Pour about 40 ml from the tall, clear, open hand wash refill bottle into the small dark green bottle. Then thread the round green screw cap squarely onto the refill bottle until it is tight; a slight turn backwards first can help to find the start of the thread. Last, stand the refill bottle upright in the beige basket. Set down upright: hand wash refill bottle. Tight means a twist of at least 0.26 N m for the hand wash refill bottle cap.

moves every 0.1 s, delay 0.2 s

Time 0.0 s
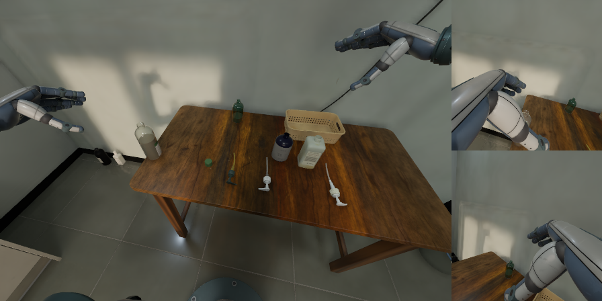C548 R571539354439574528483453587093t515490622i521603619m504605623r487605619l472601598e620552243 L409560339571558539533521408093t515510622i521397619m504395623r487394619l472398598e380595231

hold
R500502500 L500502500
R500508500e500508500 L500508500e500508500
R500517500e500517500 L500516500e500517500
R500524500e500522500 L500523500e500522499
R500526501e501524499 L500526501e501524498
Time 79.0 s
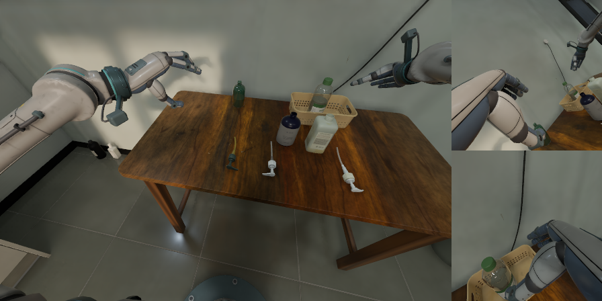C548 R620567394458566562584504553093t515492622i521602620m504603623r487602620l472600599e595529268 L476550350556567549449574456075t515497622i521408622m504407623r488407619l472407603e380569261

hold
hold
hold
hold
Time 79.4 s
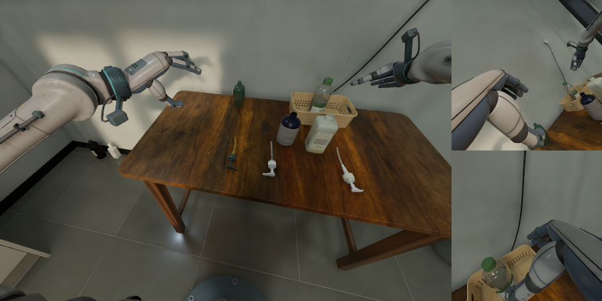C548 R620567394458566562584504553093t515492622i521602620m504603623r487602620l472600599e595529268 L476550350556567549449574456075t515497622i521408622m504407623r488407619l472407603e380569261

hold
hold
hold
hold
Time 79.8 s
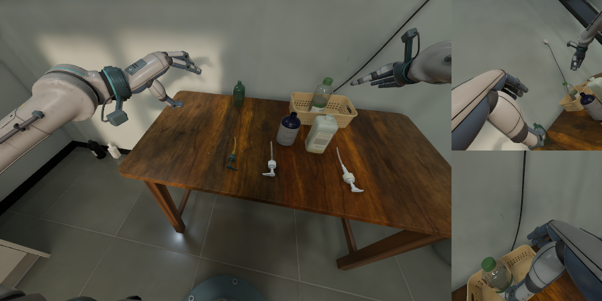C548 R620567394458566562584504553093t515492622i521602620m504603623r487602620l472600599e595529268 L476550350556567549449574456075t515497622i521408622m504407623r488407619l472407603e380569261

hold
hold
hold
hold
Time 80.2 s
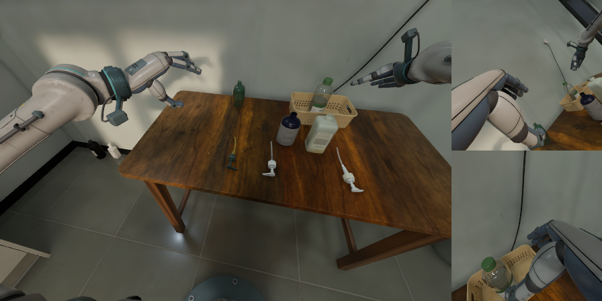C548 R620567394458566562584504553093t515492622i521602620m504603623r487602620l472600599e595529268 L476550350556567549449574456075t515497622i521408622m504407623r488407619l472407603e380569261

hold
hold
hold
hold
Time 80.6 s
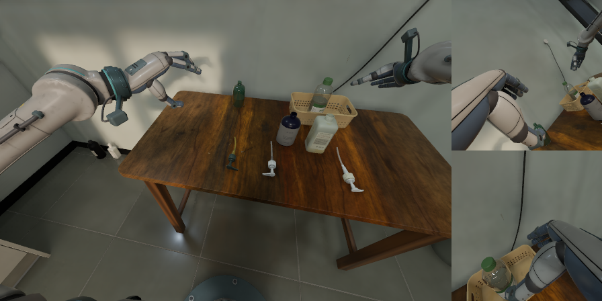C548 R620567394458566562584504553093t515492622i521602620m504603623r487602620l472600599e595529268 L476550350556567549449574456075t515497622i521408622m504407623r488407619l472407603e380569261

done
